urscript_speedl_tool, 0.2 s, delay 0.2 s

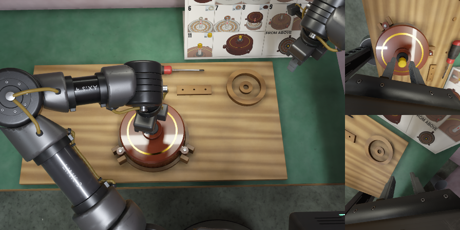R 340 910 515, 0 100 0, 73 0 69, 40. L -58 945 350, 0 100 0, 21 0 98, 36. Base. Camera 1088, 0 93 37, 100 0 0

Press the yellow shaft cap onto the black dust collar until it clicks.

speedl(in_tool([0.000, 0.000, 0.000, 0.00, 0.00, 0.00]), a=5) # right
rq_move(163) # right
speedl(in_tool([0.048, 0.000, -0.079, 0.00, 0.00, 0.00]), a=5) # left
rq_move(94) # left
set_base([0.000, 0.000, 0.00])
